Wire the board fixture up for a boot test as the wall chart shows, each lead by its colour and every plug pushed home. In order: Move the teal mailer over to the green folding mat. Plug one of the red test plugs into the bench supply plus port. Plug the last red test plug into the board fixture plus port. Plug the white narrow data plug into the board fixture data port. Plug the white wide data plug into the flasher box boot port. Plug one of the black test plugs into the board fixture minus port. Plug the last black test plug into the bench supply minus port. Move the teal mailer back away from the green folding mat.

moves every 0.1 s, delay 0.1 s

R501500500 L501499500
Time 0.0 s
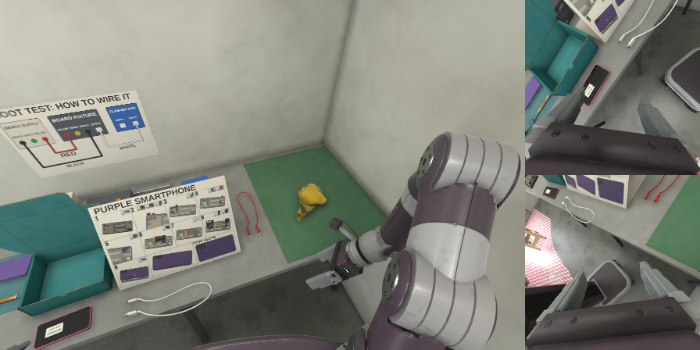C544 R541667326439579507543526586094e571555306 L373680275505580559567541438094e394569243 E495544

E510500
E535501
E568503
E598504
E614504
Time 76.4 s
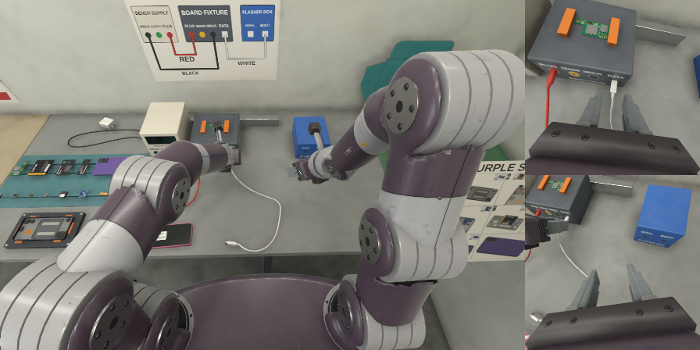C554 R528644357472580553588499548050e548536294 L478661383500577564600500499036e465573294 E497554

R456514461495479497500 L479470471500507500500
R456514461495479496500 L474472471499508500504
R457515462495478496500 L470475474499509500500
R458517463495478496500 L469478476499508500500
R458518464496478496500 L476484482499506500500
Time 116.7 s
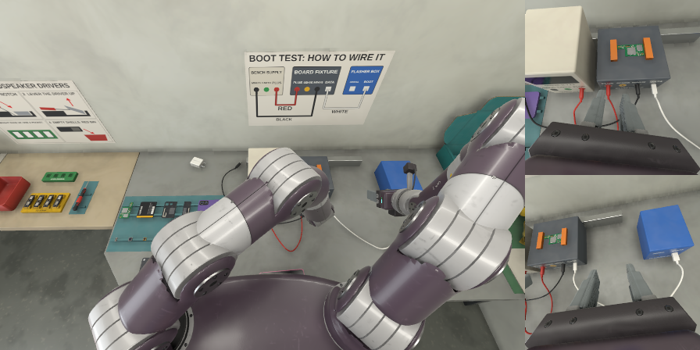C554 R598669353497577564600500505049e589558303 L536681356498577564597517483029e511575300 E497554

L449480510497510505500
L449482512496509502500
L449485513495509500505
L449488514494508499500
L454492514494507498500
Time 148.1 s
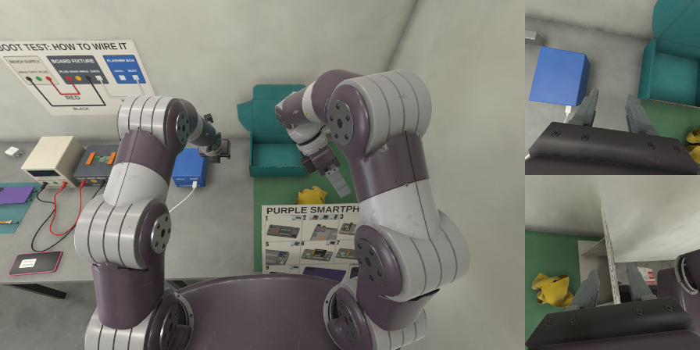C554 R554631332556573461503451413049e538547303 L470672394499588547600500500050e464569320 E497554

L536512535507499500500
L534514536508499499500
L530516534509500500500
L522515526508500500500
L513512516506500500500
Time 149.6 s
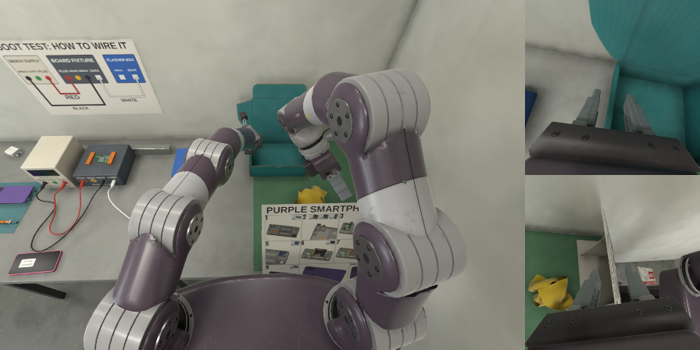C554 R556635331556573460503451413045e538548304 L494687420499579561600500501043e478603329 E497554

R505520490500500500491 L500518504500500500497
R502519489 L499514502
R500518489501500500496 L499511501
R500514490 L499505500501500500500
R500509492
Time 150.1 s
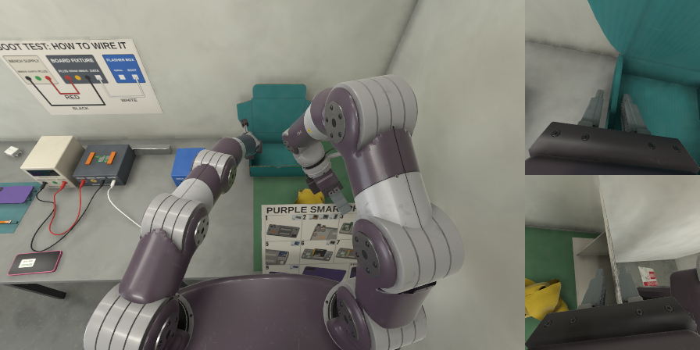C554 R559647326556572460502450413026e538552308 L494697422499579561600500501034e478613331 E497554

R499505495
L500499499
hold
R500499499500500501474 L500499499500500500466
hold
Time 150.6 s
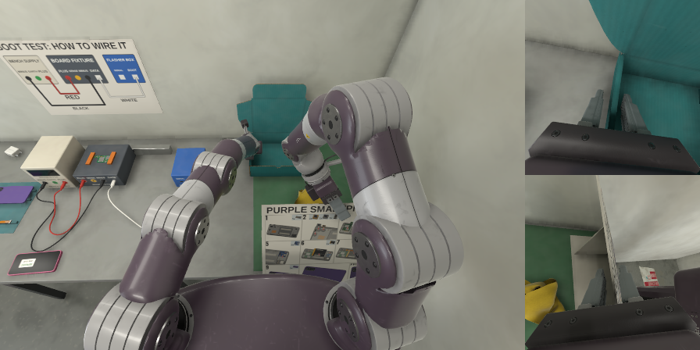C554 R559650324556573460502451413026e537553308 L494697422499579561600500501034e478614331 E497554

R500499499500500500500
hold
hold
R500496499 L499496498
R500493499 L499493498
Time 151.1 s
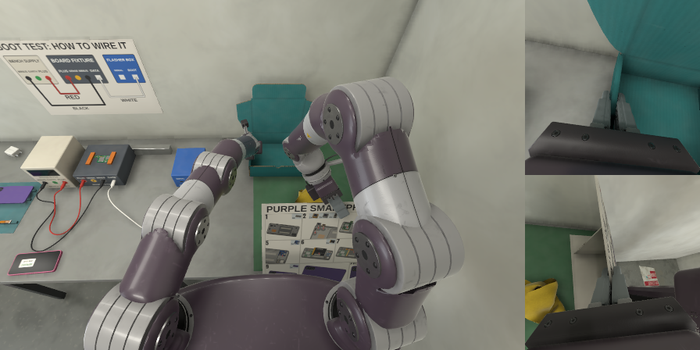C554 R559650324555573460502451413007e538552307 L494697422499579561600500501013e478613330 E497554

R499494499 L500494499
L500496499
R499497499
hold
L500498498
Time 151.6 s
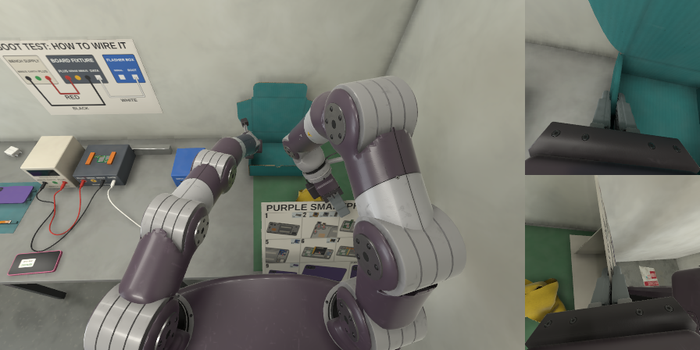C554 R559648324555573460503451413007e538552307 L494696422499579561600500501013e478612330 E497554

R500499498
R500497498 L499494498
R500493499 L498487498
R499487499 L493477498
R499481499 L486465496
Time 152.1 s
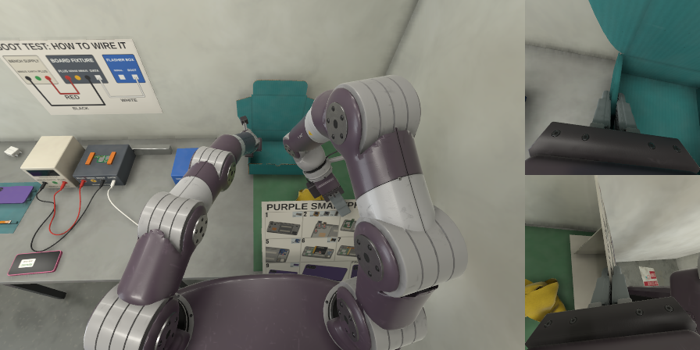C554 R559647324555573460503451413007e538551306 L493692422499579562600500501013e477610330 E497554

R499479499 L477459494
R499483498 L467462492
R499490498 L459468491500499499500
R499495499499500499500 L455475489
L452482486499499500500
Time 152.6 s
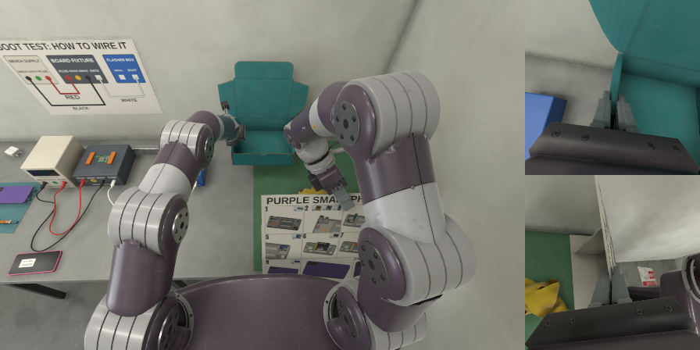C554 R559639324556573460502451413007e539547302 L477673419500578562600499501013e469588329 E497554

L451486482
L453490477500499500500
L454493472500498500500
L458495467
L464497462
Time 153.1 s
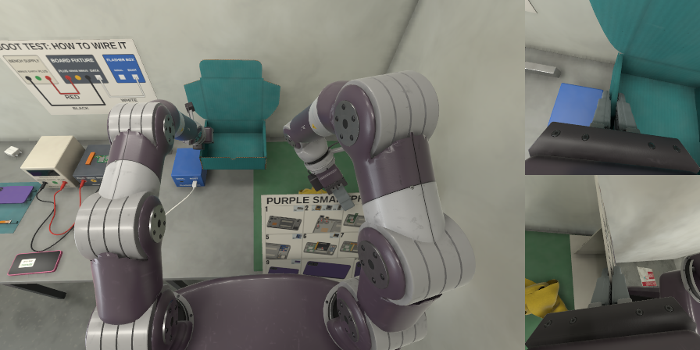C554 R559639324556573460502450413007e539547302 L451667408499578562600500502013e455573324 E497554

L470499457
L475501453
L480502450499499500500
L485503448
L490504447
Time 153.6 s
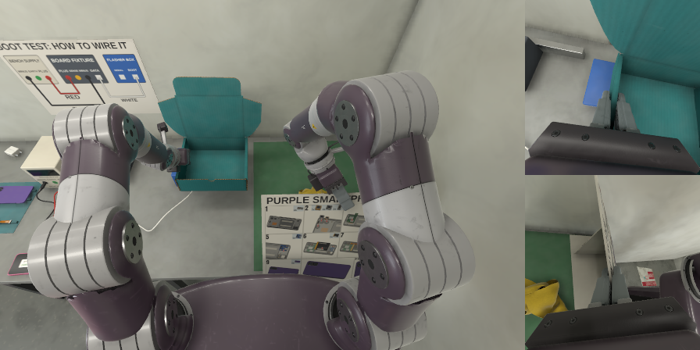C554 R559639324556573460502450413007e539547302 L436667383498578562600500503013e445565311 E497554

L494506447
L497506447499499499500
L501506449
L502506455500499500500
L502504468
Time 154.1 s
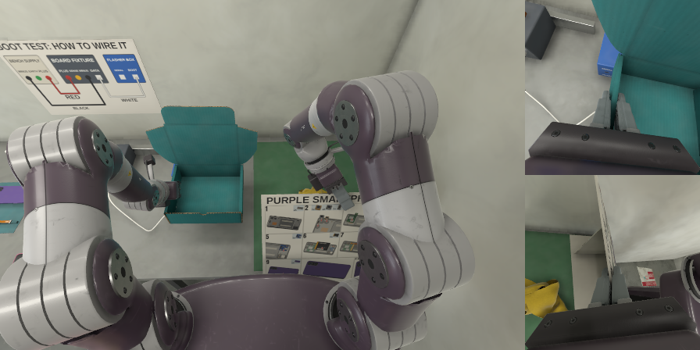C554 R559639324556573460502450413007e539547303 L434670356498579562600500504013e442560298 E497554

L502503480
L501501491
hold
hold
hold
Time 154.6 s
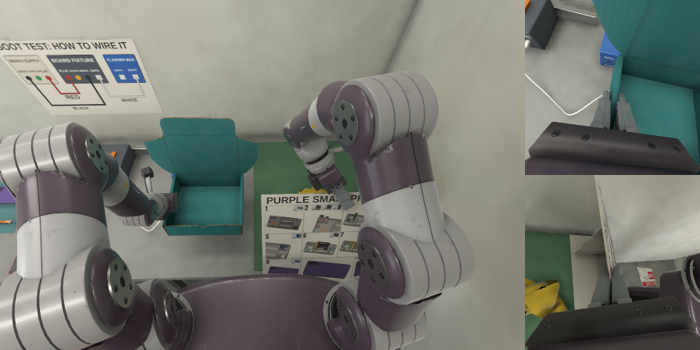C554 R559639325556573460502450413007e539547303 L434672349497579562600500505013e442560295 E497554

B500501500
B500506500
R500499499 B501514500
L498500499 B501521500
B501528500
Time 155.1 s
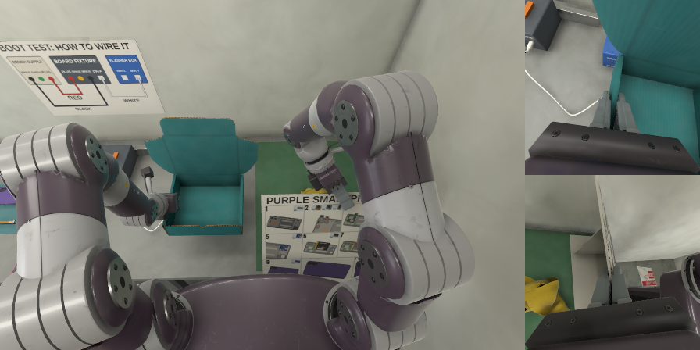C554 R558639325556573460502450413007e539547303 L433671349497579562600501505013e442560295 E497554

B501535499
B501542499
B502548500
B502553500
B502557499
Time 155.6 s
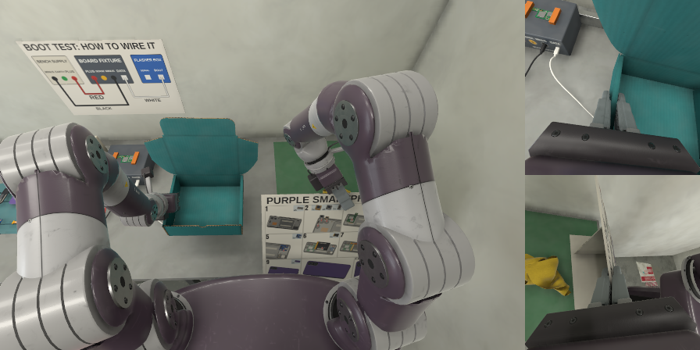C554 R559639325556573460502451413007e542547303 L434671349497579562600500505013e444560295 E497554

B502561499
B503565499
B503568499
B502569500
B502569500
